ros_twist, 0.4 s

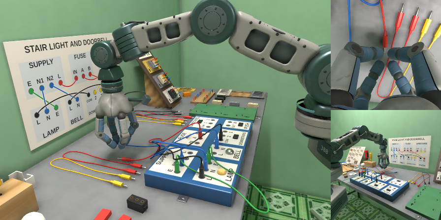R 681 -235 67, 0 0 -100, 93 36 0, 17, tips 0 -19 157, 18 0 156, 0 18 156, -17 0 156. Base. Camera 651 449 396, -16 -93 -33, -98 18 -5

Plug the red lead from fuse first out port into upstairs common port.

twist: {linear: {x: -0.007, y: 0.003, z: -0.023}, angular: {x: -0.05, y: -0.11, z: 0.01}}
gripper: {position: 0.020}
thumb: {thumb_x: 0.000, thumb_y: 0.000, thumb_z: 0.000}
index: {index_x: 0.000, index_y: 0.000, index_z: 0.000}
middle: {middle_x: 0.000, middle_y: 0.000, middle_z: 0.000}
ring: {ring_x: 0.000, ring_y: 0.000, ring_z: 0.000}
cmd_vel: {linear: {x: 0.000, y: 0.000}, angular: {z: 0.000}}
